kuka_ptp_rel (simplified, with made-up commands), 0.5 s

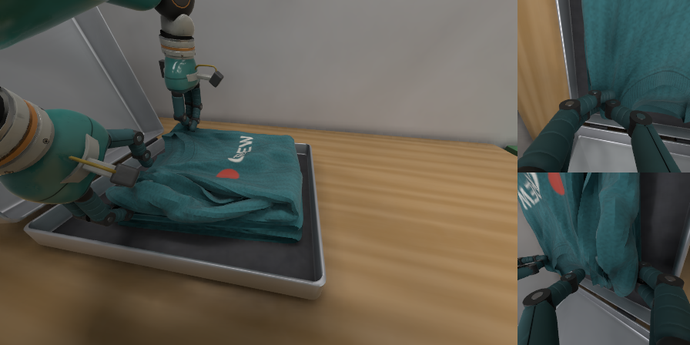R joints 101 -7 -93 80 49 -80 -56, 394 233 89, 64 11 -76, -77 14 -62, 53, tips 0 -35 146, 12 34 147, -12 34 146. L joints 85 45 -76 66 -101 81 -141, 605 242 106, 14 15 -98, -99 3 -13, 0, tips 0 -1 144, 12 7 141, -12 -10 148. Torso joints 485. Base. Head 8 34. Camera 196 12 261, 82 12 -56, 14 -99 0

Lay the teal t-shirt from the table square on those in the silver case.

R: PTP_REL {A1 0.23, A2 0.37, A3 0.29, A4 0.36, A5 0.19, A6 -0.15, A7 -0.17}
R: GRIP(52.7)
L: GRIP(0.5)
